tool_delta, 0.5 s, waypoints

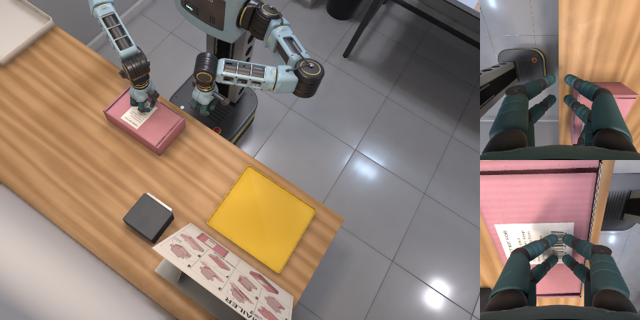R -229 1128 674, 0 100 0, 58 0 82, 6, tips 19 -11 131, 19 11 131, -19 11 131, -19 -11 131. L -14 1073 642, 0 100 0, -57 0 -82, 12, tips 18 14 131, 19 -14 131, -19 -14 131, -19 14 131. Base. Camera 1215, 9 92 38, 99 -10 0

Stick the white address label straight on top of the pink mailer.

R551495448499500500545t500477501i500522500m500522500r500477500 L500500500500500500533t500517500i500483500m500483500r500517500 B501501500
